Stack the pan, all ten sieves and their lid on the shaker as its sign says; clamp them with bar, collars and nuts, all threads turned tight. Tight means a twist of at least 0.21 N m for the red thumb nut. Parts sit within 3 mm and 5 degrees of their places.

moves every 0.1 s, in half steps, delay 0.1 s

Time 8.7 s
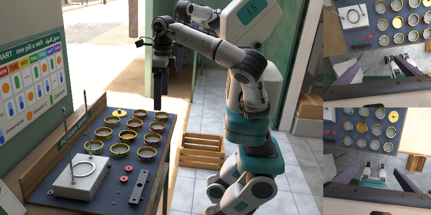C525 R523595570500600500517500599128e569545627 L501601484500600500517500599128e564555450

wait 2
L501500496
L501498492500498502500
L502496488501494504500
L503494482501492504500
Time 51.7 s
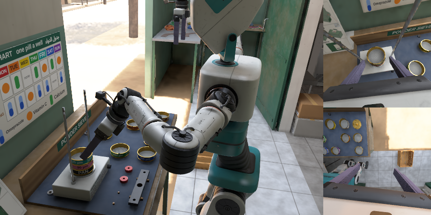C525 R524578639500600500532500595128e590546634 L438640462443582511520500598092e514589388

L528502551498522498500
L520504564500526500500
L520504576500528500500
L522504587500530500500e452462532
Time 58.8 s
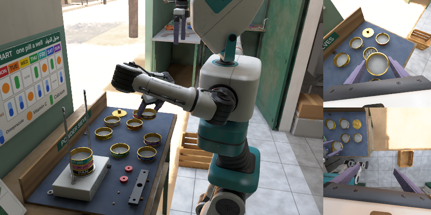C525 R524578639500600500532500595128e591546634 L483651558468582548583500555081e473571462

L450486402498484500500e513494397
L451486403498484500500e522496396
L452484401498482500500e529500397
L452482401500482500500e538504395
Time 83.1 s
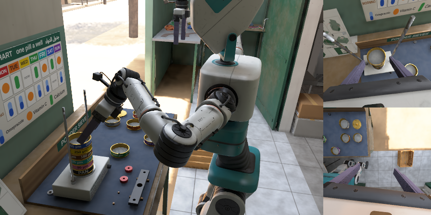C525 R524578639500600500532500595128e591545633 L439624462443582512520500598092e510585390

L539500535500518498500
L528504553498522498500
L519506566498524500500
L516506576500526500500
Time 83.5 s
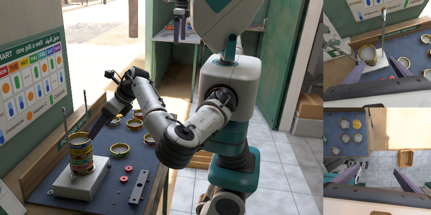C525 R524578639500600500532500595128e591545633 L446624470446582519534500594092e512586389

L518508586502530500500e465468529
L518514596502528500500
L521516603500526500500
L523522605500522498500
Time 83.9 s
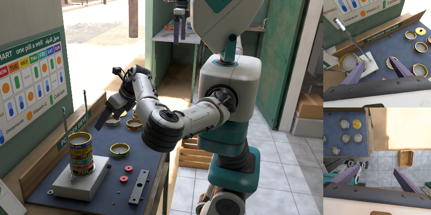C525 R524578639500600500532500595128e591545633 L450626490451582530552500585092e503579396

L523524605502518500500
L523528603502516500500e442466579
L523528603500514500500e443470586
L524528601500512500500e446482592
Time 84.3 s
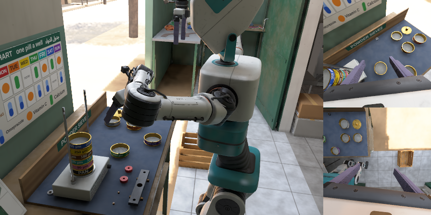C525 R524578639500600500532500595128e591545633 L455631510455582535562500578092e489572411

L524528601502512500500e452492593
L524528601502512500500e459494599
L523528603502514500500e465500598
L523528603502514500500e472508597
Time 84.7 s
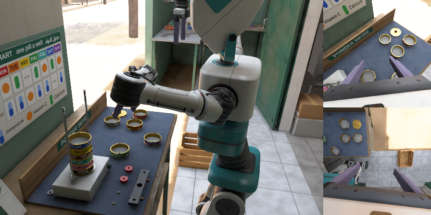C525 R524578639500600500532500595128e591545633 L460638532458582539569500573092e478569433

L524528601502512500500e479512598
L524528601500512500500e486514597
L524528601500512500500e492518596
L522528601502514500500e499520593
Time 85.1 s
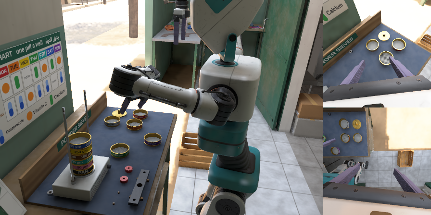C525 R524578639500600500532500595128e591545633 L465645558463582543576500565092e473571455

L522528601502514500500
L522528601502512500500
L524528601502512500500
L520532597502512502500e521530583
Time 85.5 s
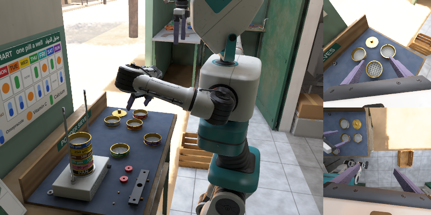C525 R524578639500600500532500595128e591545633 L470651577467582546581500558092e474576476

L517542590500512502500e525534579
L510550571500508500500e522542563
L503556541502504500500e514542539
L497544516e506526515
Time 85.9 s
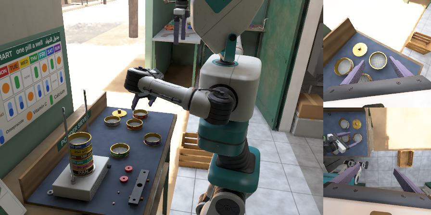C525 R524578639500600500532500595128e591545633 L475661598471582549586500551092e479584493

L495520503
hold
hold
hold
L495514507500500500508
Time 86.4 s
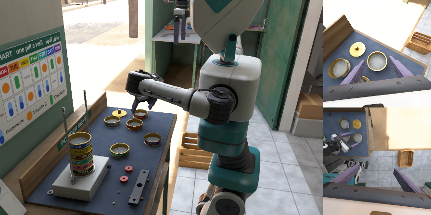C525 R524578639500600500532500595128e591545633 L474665599471582549586500551092e480588495

L489530514
L489536516
L489532514
L495520507
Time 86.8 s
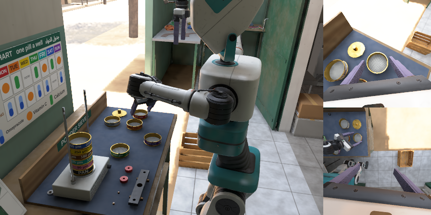C525 R524578639500600500532500595128e591545633 L473670601471582549586500551092e481592497

hold
L500500500
hold
hold
hold
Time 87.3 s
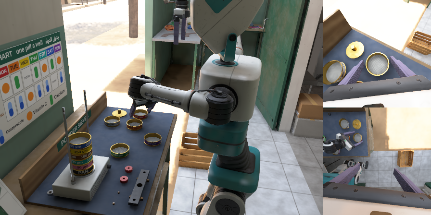C525 R524578639500600500532500595128e591545633 L472673602471582549586500551100e481594498

L500500500500500500460
L500500500500500500460
L500500500500500500460
hold
L500500500500500500460
L500500500500500500490
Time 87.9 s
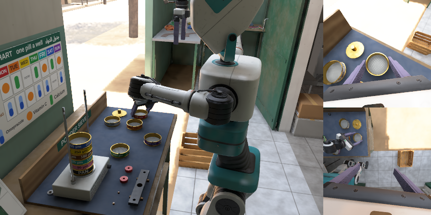C525 R524578639500600500532500595128e591545633 L472673602471582549586500551082e481594498

L500484500500500500490
L498456500500500500490
L496430487e490454478
L494418464500496500500e484440463
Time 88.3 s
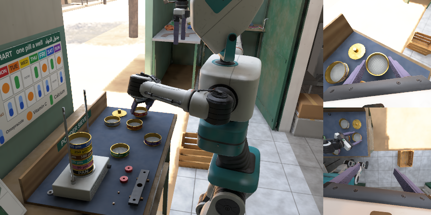C525 R524578639500600500532500595128e591545633 L471669602471582549586500551082e481591498

L488426437500492500500e477444443
L484446414500490500500e473452422
L478462401500490500500
L479468397498488498500
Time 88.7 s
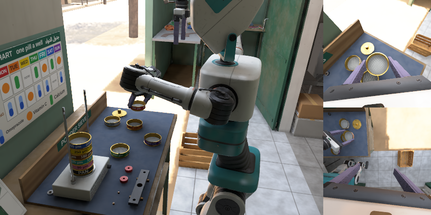C525 R524578639500600500532500595128e591545633 L469653587467581548583500556082e476580486

L479470395498486498500
L479468395498488500500e492470405
L479470395498488500500e499470409
L479470395498488500500e504476405
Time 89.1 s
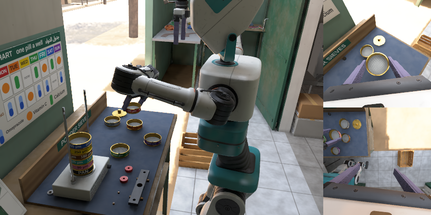C525 R524578639500600500532500595128e591545633 L464645564464582545578500563082e473574465

L479470395500488500500e510482402
L479470395500486500500e517484399
L479470395498486500500e523490400
L479470395498488500500e531494400
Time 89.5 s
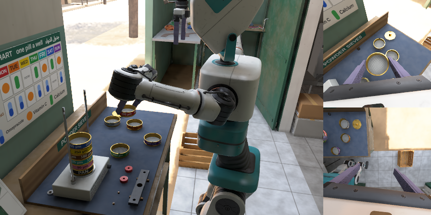C525 R524578639500600500532500595128e591545633 L460639542460581542571500570082e475569444

L479470395498488500500e537500399
L479470395498486500500e543504402
L479470395500486498500e551510403
L479470395498488498500
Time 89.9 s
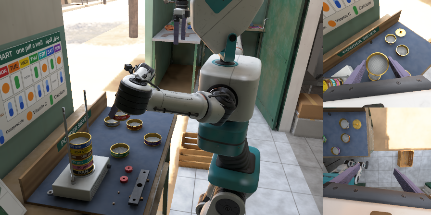C525 R524578639500600500532500595128e591545633 L456632519456582538565500576082e483569422

L479470393498488500500
L479472393498484500500
L479474393500480500500
L477478393500476500500
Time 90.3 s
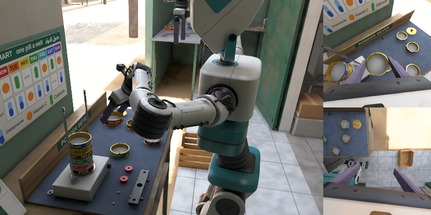C525 R524578639500600500532500595128e591545633 L452626496453582533557499582082e496575403

L479482397498474500500
L481488406498472500500
L480492415498470500500
L478496427498472500500
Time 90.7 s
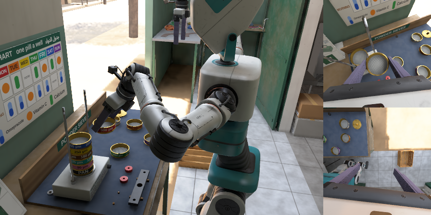C525 R524578639500600500532500595128e591545633 L447622475448582523540499592082e508583392

L469496442500476500500
L459498455500478502500
L450500471500482502500
L443502488498488500500e477480514
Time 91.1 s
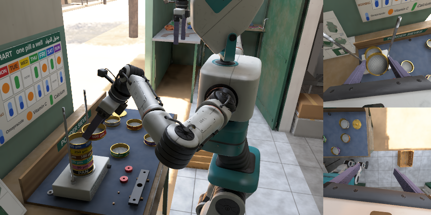C525 R524578639500600500532500595128e591545633 L440622463444582513523500597082e511586389

L443502499498492500500e472474520
L448500506500494502500
L466500507
L485500504
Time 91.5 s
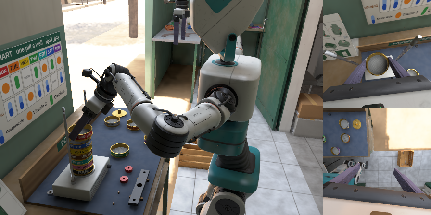C525 R524578639500600500532500595128e591545633 L428622463444582509517500599082e506581393

hold
hold
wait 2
L500508500
L500516500
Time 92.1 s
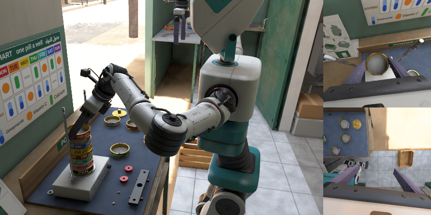C525 R524578639500600500532500595128e591545633 L427622463443582510517500599082e505581394

L500520500
L502518500
L502512500
hold
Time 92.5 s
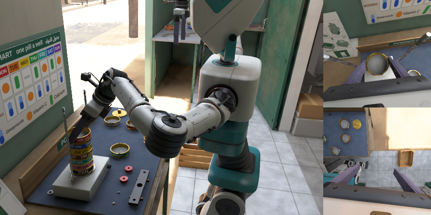C525 R524578639500600500532500595128e591545633 L427625463443582510517500599082e505582394

hold
hold
L500502500500498500510
hold
hold
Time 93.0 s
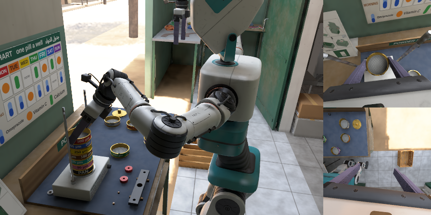C525 R524578639500600500532500595128e591545633 L428626463443582509516500599082e505582394

hold
L498500500
hold
L506488499
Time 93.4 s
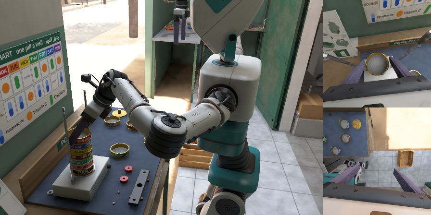C525 R524578639500600500532500595128e591545633 L428627463443582509516500599092e505582394

L521470495
L536462494500502500500
L546466493500504500500
L550478494500506500500
